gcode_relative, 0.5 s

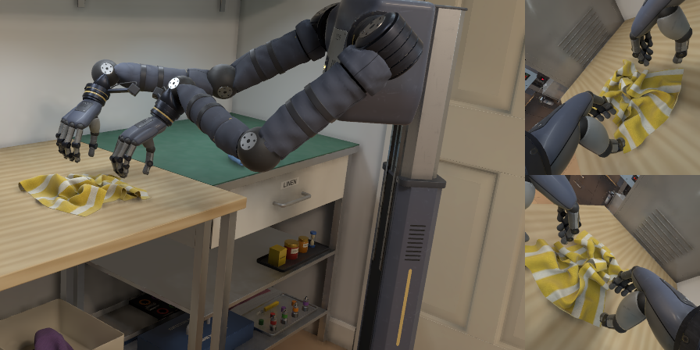R 691 -178 867, 0 1 -100, 52 86 1, 48, tips 15 15 124, 21 78 125, 4 78 125, -13 79 122, -28 81 109. L 561 -58 869, 1 0 -100, -92 -39 -1, 47, tips 15 -16 124, 21 -78 126, 4 -78 125, -12 -79 122, -27 -81 110. Base. Camera 504 1500 1336, -16 -95 -28, -99 13 9

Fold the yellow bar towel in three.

T1 G91 G1 X-0.8 Y-2.6 Z-17.1 A0.0 B0.1 C1.4 S48.3
T2 G91 G1 X-15.5 Y-4.9 Z-16.9 A0.0 B0.2 C3.3 S34.8
T2 M100 (thumb) 0.1 -3.1 0.0
T2 M100 (index) 0.0 3.7 0.0
T2 M100 (middle) 0.0 2.5 0.0
T2 M100 (ring) 0.0 3.5 0.0
T2 M100 (little) -0.1 4.5 0.0
